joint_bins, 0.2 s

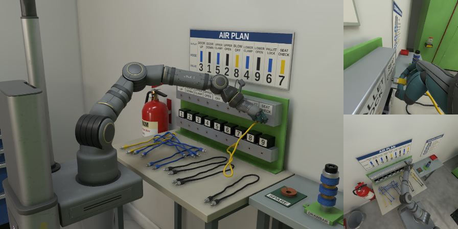R joints -31 54 -70 80 21 34 93, 627 -219 1050, 63 -12 -77, -19 -98 0, 0, tips 10 30 90, 15 48 92, 5 37 52. Torso joints 554. Base. Camera -360 -957 1426, 58 76 -28, 80 -61 0

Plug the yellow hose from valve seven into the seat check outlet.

126 135 123 124 129 133 141 0 128 128 128 128 128 128 128 128 128 128 128 128 128
